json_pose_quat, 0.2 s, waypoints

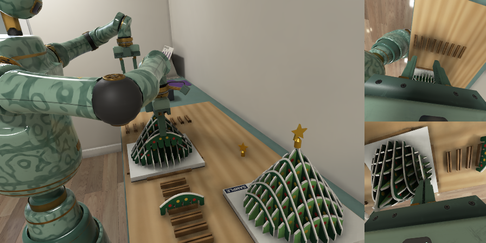R 440 -137 150, 0 -1 -100, 0 -100 1, 2. L 380 280 277, 0 0 -100, 100 0 0, 40. Base. Camera 347 -852 472, 20 90 -38, 97 -25 -8
{"right": {"position": [0.440, -0.137, 0.150], "rotation": [0.003, 1.000, 0.002, -0.001], "gripper": 0.002}, "left": {"position": [0.380, 0.280, 0.277], "rotation": [0.002, 0.706, 0.709, 0.000], "gripper": 0.040}, "base": [0.000, 0.000, 0.000]}

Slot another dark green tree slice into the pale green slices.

{"right": {"position": [0.440, -0.137, 0.144], "gripper": 0.000}}
